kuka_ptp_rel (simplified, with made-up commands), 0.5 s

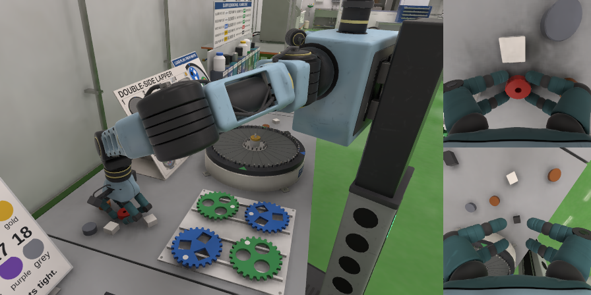R joints 73 88 -71 134 -89 92 2, 342 -309 153, 0 0 -100, -72 -69 0, 26, tips 19 -21 109, 19 21 109, -19 21 109, -19 -21 109. L joints 85 89 -113 103 -97 62 29, 369 467 -11, 1 0 -100, 97 24 1, 21, tips 19 18 109, 19 -19 109, -19 -19 109, -19 19 109. Torso joints 682. Base. Camera -170 751 503, 55 -69 -47, -77 -64 3

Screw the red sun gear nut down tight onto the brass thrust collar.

R: GRIP(25.7)
L: GRIP(10.3)
L: SET_thumb({thumb_x 0.0, thumb_y -2.5, thumb_z -0.8})
L: SET_index({index_x 0.0, index_y 2.7, index_z -0.9})
L: SET_middle({middle_x 0.0, middle_y 2.7, middle_z -0.9})
L: SET_ring({ring_x 0.0, ring_y -2.7, ring_z -0.9})
